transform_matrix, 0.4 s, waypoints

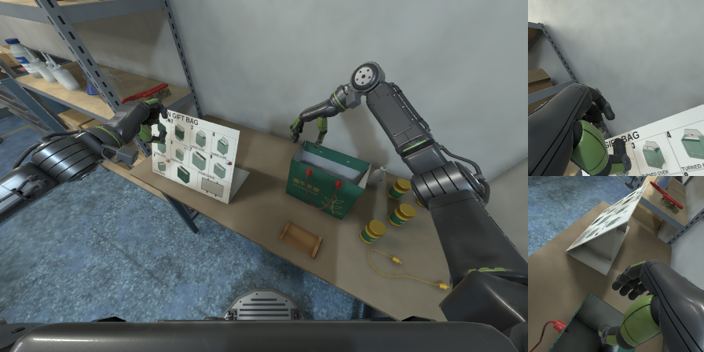R 555 -138 1043, -17 7 -98, 41 91 0, 53, tips 15 15 124, 21 84 125, 4 83 125, -12 83 122, -27 79 109. L 522 270 1127, 66 -26 -71, -71 11 -70, 17, tips 17 -25 106, 17 -69 108, 6 -44 74, -10 -40 66, -21 -39 60. Base. Head 0 50. Camera 100 1 1412, 64 0 -77, 0 -100 0
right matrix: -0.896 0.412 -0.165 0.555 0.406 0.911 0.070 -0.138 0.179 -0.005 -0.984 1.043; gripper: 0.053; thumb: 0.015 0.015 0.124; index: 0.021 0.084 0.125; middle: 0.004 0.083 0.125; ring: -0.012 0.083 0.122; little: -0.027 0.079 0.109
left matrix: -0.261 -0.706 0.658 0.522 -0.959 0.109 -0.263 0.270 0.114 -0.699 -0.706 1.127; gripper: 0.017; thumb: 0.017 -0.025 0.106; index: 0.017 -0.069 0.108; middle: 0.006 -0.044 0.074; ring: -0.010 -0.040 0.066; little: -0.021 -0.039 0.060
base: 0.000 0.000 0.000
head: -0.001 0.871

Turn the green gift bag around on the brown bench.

right matrix: -0.919 0.395 -0.015 0.573 0.395 0.919 -0.001 -0.119 0.014 -0.007 -1.000 1.030; gripper: 0.038; thumb: 0.015 0.021 0.124; index: 0.021 0.073 0.125; middle: 0.004 0.073 0.125; ring: -0.012 0.073 0.122; little: -0.027 0.075 0.109
left thumb: 0.017 -0.024 0.106; index: 0.018 -0.069 0.108; middle: 0.006 -0.044 0.073
head: 0.000 0.871
